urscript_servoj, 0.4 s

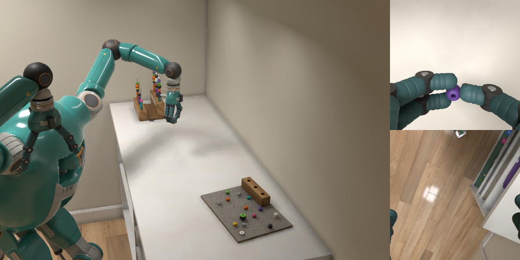R joints 170 100 -92 121 140 -115 4, 278 -284 1166, -1 0 -100, 47 88 0, 126, tips 0 -75 146, 12 74 147, -12 74 147. L joints 73 128 -55 114 -64 77 93, 354 492 951, 0 0 -100, 13 99 0, 4, tips 0 13 129, 12 -6 130, -12 -11 131. Torso joints 394. Base. Camera 1002 -1207 1772, -28 86 -43, 95 31 0
servoj([2.9679, 1.7423, -1.5971, 2.1168, 2.4402, -2.0148, 0.0661]) # right
rq_move(0) # right
set_thumb([0.000, -0.075, 0.146]) # right
set_index([0.012, 0.074, 0.147]) # right
set_middle([-0.012, 0.074, 0.147]) # right
servoj([1.2742, 2.2344, -0.9669, 1.9932, -1.1113, 1.3365, 1.6299]) # left
rq_move(247) # left
set_thumb([0.000, 0.013, 0.129]) # left
set_index([0.012, -0.006, 0.130]) # left
set_middle([-0.012, -0.011, 0.131]) # left
set_torso([0.394])
set_base([0.000, 0.000, 0.0000])

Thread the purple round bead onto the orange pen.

servoj([2.9718, 1.7394, -1.5948, 2.1196, 2.4454, -2.0141, 0.0734]) # right
servoj([1.2748, 2.2395, -0.9725, 1.9939, -1.1088, 1.3318, 1.6238]) # left
rq_move(255) # left
set_thumb([0.000, 0.010, 0.128]) # left
set_index([0.012, -0.005, 0.129]) # left
set_middle([-0.012, -0.007, 0.129]) # left
set_base([-0.021, 0.023, -0.0003])
